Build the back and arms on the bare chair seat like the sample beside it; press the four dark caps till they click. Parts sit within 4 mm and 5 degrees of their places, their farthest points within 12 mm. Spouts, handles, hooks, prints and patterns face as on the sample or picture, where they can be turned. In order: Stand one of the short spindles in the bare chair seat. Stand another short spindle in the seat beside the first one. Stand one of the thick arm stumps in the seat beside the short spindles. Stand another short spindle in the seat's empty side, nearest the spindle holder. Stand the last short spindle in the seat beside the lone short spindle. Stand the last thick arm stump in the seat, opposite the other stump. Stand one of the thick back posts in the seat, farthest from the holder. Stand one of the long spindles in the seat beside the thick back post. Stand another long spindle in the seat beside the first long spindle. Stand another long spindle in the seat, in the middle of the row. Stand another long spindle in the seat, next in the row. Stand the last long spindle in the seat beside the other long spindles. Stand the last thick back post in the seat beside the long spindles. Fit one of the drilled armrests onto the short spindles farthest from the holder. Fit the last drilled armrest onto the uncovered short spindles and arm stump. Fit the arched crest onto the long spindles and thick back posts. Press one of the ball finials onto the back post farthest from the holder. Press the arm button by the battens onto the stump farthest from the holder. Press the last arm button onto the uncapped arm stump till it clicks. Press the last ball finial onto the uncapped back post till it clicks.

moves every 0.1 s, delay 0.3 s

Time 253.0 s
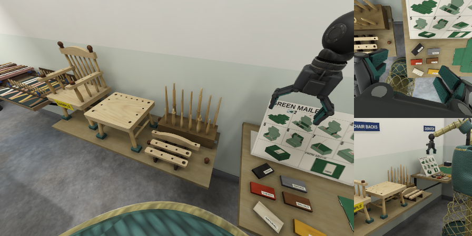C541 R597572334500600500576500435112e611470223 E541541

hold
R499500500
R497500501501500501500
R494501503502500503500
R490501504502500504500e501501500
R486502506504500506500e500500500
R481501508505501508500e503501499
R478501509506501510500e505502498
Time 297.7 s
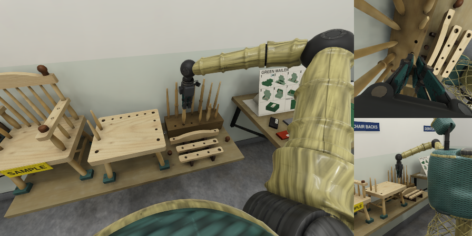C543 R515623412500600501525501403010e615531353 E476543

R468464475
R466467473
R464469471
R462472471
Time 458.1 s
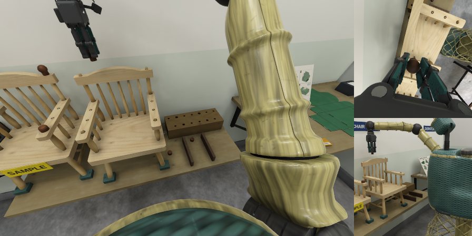C543 R411541383500600499525499403029e526493348 E476543

R477525503
R491521501501501501500
R499514500
R500508500
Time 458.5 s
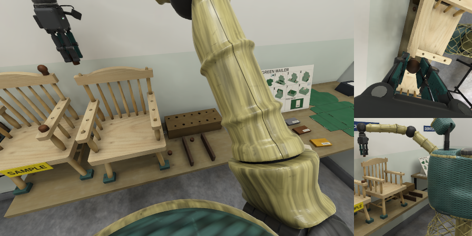C543 R395549385501600500525499403029e509500347 E476543

R500504501
hold
hold
hold
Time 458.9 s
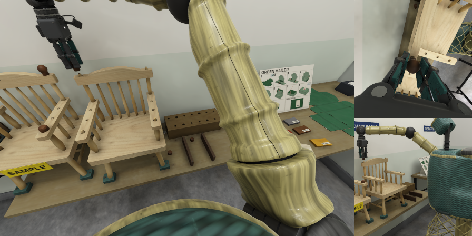C543 R394553385500600500524500403029e509501348 E476543

R500504500
R500508500
R500509500
R500508499
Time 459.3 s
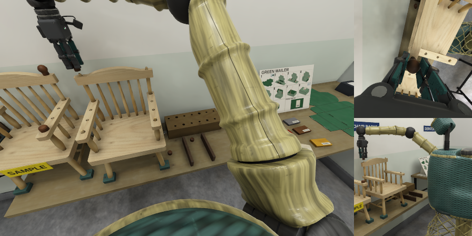C543 R394553385500600500524500403029e509501349 E476543

R500509499
R500510500
R500507500
hold
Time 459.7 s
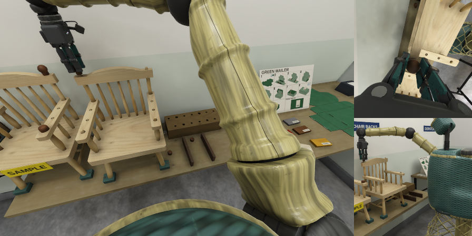C543 R394558385500600500524500403029e510502350 E476543

hold
R500501500500500499513
hold
hold
R500500499
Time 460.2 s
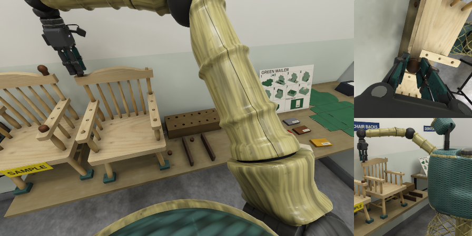C543 R394559385500600500524500403029e510503350 E476543

R500495499
R500487499
R500481500
R500479500e498492492
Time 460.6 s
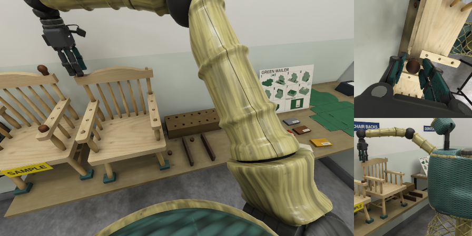C543 R394559385500600500524500403042e509503350 E476543

R501483500500500500460
R505489501500500500460
R508497502500500500460
R509504503
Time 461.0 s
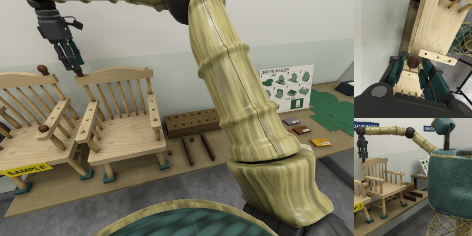C543 R394551385500600500524500403042e509500347 E476543

R506508501
R502510500
R500512500
R500514501
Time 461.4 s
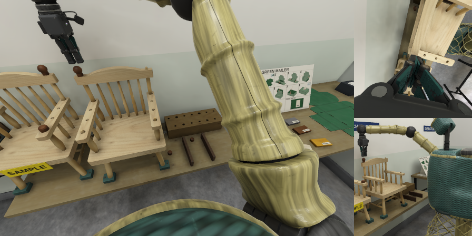C543 R397551386500600500524500403000e512500348 E476543

R500520502
R500527503
R499530503
R499531503
